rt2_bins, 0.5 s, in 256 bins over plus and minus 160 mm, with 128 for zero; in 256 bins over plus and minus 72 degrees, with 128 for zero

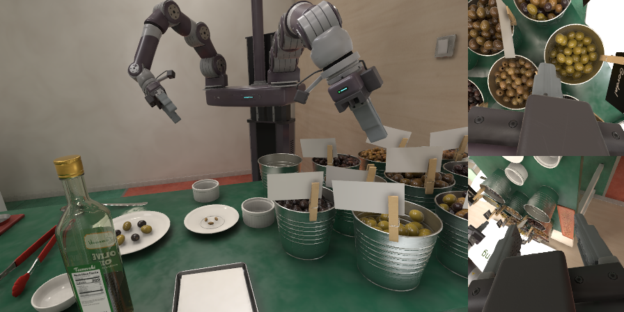R 456 -45 271, -3 73 -68, -61 -55 -57, 72. L 518 610 258, -17 46 -87, 99 4 -17, 0. Camera 1052 690 376, -75 -60 -29, -61 79 -7

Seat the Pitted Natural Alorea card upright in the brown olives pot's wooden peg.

0 128 128 128 128 128 128 58 119 131 90 128 128 128 255
